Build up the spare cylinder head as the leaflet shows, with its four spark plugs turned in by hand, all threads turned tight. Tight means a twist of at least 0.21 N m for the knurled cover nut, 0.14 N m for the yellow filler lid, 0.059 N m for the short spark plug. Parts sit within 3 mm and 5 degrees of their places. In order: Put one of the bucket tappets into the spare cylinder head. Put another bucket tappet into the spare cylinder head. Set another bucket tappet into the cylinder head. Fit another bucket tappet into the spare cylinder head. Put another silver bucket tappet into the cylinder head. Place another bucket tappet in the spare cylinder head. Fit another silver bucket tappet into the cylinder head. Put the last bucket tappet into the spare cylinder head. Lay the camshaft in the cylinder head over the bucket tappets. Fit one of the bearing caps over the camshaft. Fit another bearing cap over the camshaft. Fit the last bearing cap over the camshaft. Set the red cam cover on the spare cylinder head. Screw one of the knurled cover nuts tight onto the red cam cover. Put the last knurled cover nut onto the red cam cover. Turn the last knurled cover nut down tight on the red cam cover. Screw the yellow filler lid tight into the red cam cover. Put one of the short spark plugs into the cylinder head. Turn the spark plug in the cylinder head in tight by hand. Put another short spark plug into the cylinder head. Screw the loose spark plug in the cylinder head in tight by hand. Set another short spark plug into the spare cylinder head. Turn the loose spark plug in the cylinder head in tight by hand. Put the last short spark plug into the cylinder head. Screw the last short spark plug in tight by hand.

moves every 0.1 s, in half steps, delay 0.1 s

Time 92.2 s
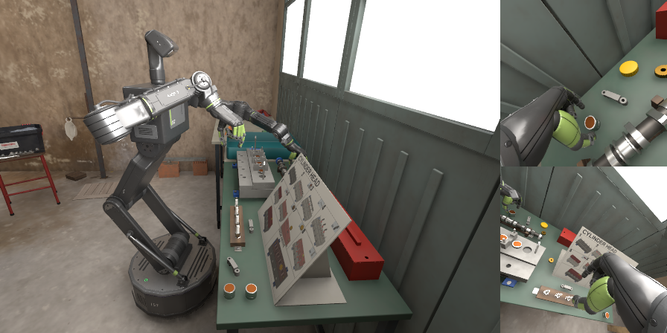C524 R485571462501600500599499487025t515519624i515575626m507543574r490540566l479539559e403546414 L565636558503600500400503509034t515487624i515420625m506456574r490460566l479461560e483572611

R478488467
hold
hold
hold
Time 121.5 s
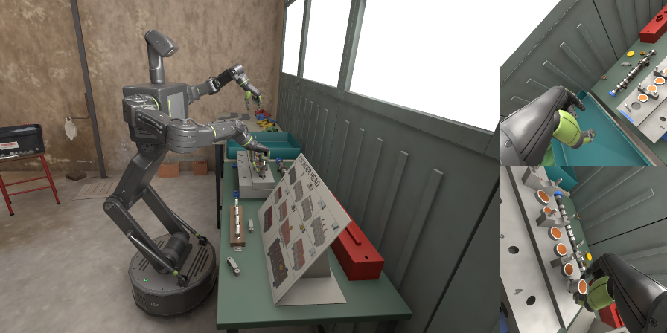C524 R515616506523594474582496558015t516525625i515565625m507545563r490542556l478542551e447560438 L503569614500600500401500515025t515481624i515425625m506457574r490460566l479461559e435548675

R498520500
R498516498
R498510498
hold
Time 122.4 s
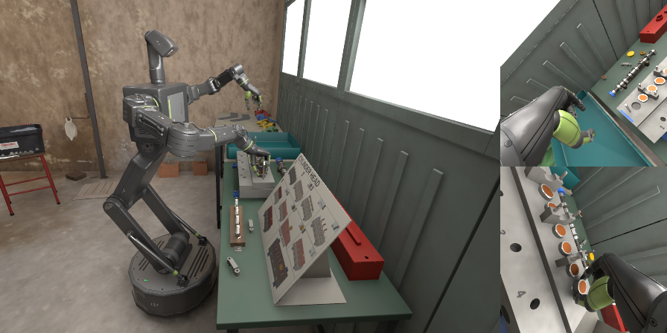C524 R516620507524594474581495558015t515525625i515565625m507545563r490542556l478542551e447563439 L503569614500600500401500516025t515481624i515425625m506457574r490460566l479461559e435548675

R498500498t500497500i500503500
Rt500494500i500504500
Rt500492500i500509500m500499505r500500503l500498504
Rt500492500i500507500m499499506r500499504l500499503
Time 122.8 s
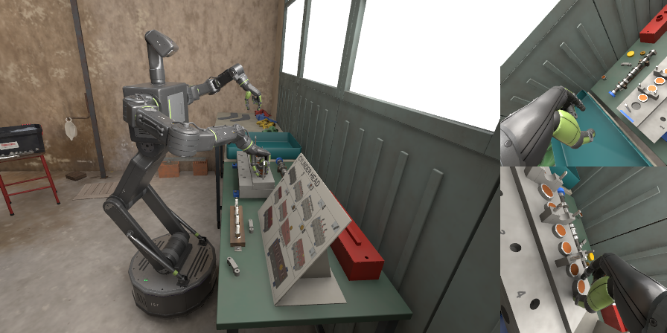C524 R516620507524594474581495558019t515523624i515568626m507545563r490542556l478542551e447563439 L503569614500600500401500516025t515481624i515425625m506457574r490460566l479461559e435548675

Rm499500506r500498507l501498506
Rm499500506r500500504
Rm500500505r500500504l500500503
R496494497m500499504r500500502l500500502
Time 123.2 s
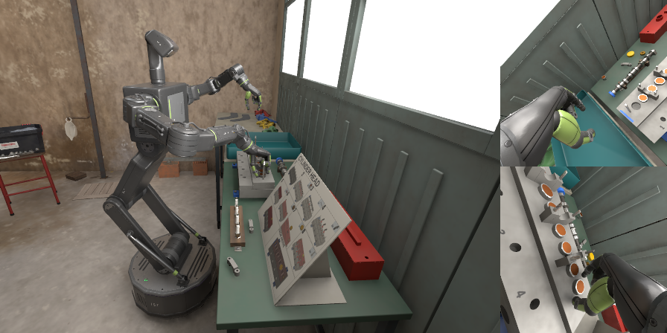C524 R516620507524594474581495558028t514517624i515575626m506544570r490541562l479539556e447563439 L503569614500600500401500516025t515481624i515425625m506457574r490460566l479461559e435548675

R497466495502502500500i500499500m500500502r500500502l500500502e501474496
R497430495502504500500t501501501r500500502e501456494
R493404491504512503500t500504500m500500501r500500502
R490392484507520507500r500499501
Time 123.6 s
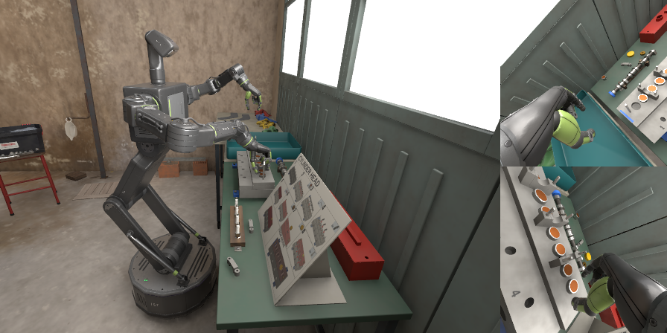C524 R516613506523594474582495556029t515515624i515575626m506544573r490541565l478539559e447558438 L503569614500600500401500516025t515481624i515425625m506457574r490460566l479461559e435548675

R491390481509524507500
R487392476509524507500
R477398462511528508500e480450485
R465414447511530508500e465456473
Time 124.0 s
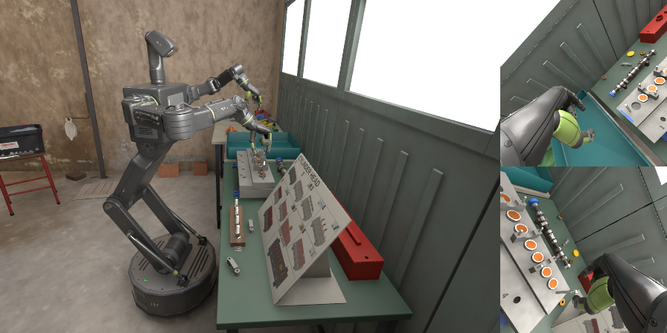C524 R513590502514596477591496542025t515519624i516574626m506543574r490540566l478539559e446548436 L503569614500600500401500516025t515481624i515425625m506457574r490460566l479461559e435548675

R453438429511528506500
R445458416513528506500
R440478409511528506500
R437488404512526504500
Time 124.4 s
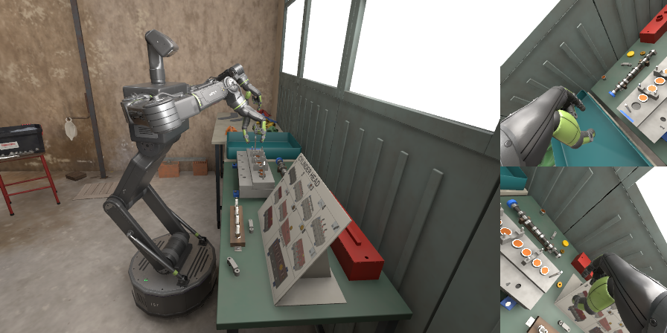C524 R504576488506599485598498521025t515519624i516574626m506543574r490540566l478539559e435542427 L503569614500600500401500516025t515481624i515425625m506457574r490460566l479461559e435547675

R436490406512524504500
R438488409510524503500
R440482411510524501500
R440478413510524501500
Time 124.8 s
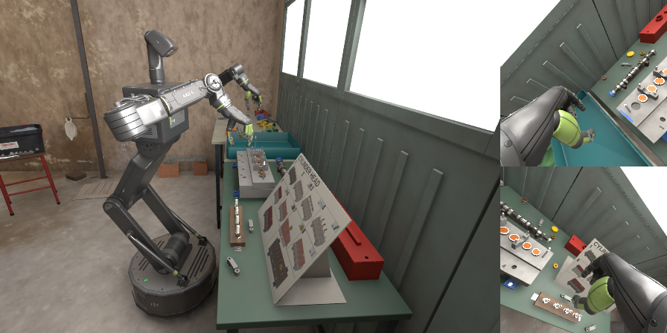C524 R490573468501600493600499502025t515519624i516574626m506543574r490540566l478539559e414545417 L502569614500600500401500516025t515481624i515425625m506457574r490460566l479461559e435548675

R448478424510520501500
R462480442508516501500
R478488469
hold
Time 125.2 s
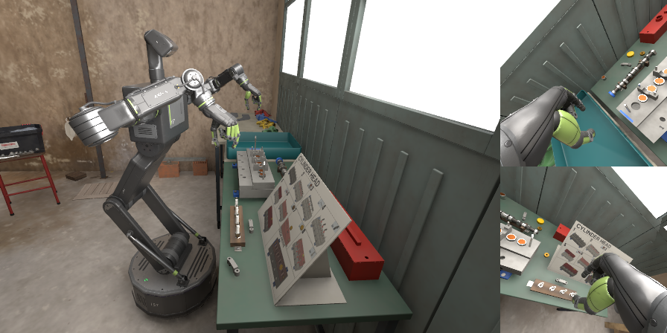C524 R479569452500600500599500486025t515519624i516574626m506543574r490540566l478539559e396547413 L502569614500600500401500516025t515481624i515425625m506457574r490460566l479461559e435548675

hold
hold
hold
hold
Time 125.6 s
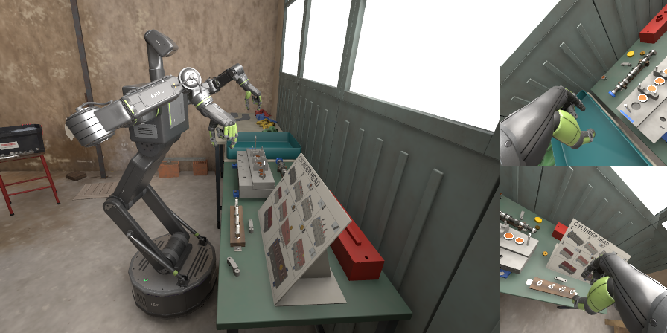C524 R478569451500600500599500485025t515519624i516574626m506543574r490540566l478539559e395547413 L503569614500600500401500516025t515481624i515425625m506457574r490460566l479461559e435548675

hold
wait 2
B504500499
B514502497
R502500500 B527503495
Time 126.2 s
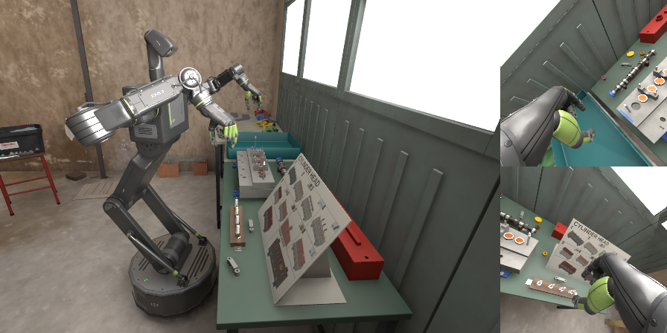C524 R478568451500600500599500485025t515519624i516574626m506543574r490540566l478539559e396547413 L503569614500600500401500516025t515481624i515425625m506457574r490460566l479461559e435548675

B533503494
B529503495
B518502497
hold
